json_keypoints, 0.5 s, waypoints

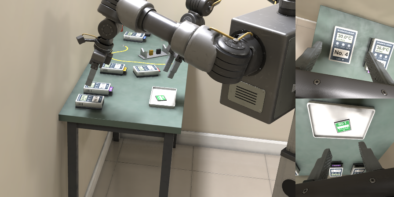R 517 -50 119, 20 31 -93, -84 54 0, 53. L 669 212 118, 24 20 -95, 63 -78 0, 84. Base. Camera -577 1314 877, 59 -67 -45, -73 -68 6
{"right": {"points": [493.1, -87.3, 230.4, 547.9, -70.2, 118.9, 486.9, -30.7, 118.7]}, "left": {"points": [639.8, 187.9, 232.3, 701.9, 171.2, 118.3, 636.0, 252.2, 118.4]}, "base": [0.0, 0.0, 0.000]}

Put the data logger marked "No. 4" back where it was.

{"done": true}
